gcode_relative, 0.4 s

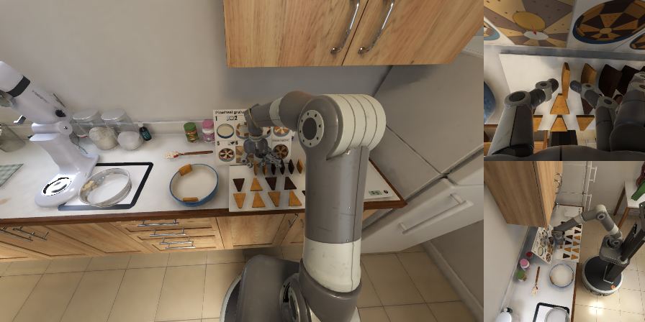R 581 207 69, 1 -5 -100, 24 -97 5, 21, tips 0 -23 176, 30 122 159, 0 21 178, -30 122 159. Base. Head 11 47. Camera 18 171 695, 67 13 -73, 18 -98 0

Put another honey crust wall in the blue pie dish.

G91 G1 X0.0 Y0.0 Z0.0 A0.0 B0.0 C0.0 S6.9
M100 (thumb) 0.0 8.4 0.0
M100 (index) 0.0 -1.0 0.9
M100 (middle) 0.0 -8.0 0.1
M100 (ring) 0.0 -1.4 1.3
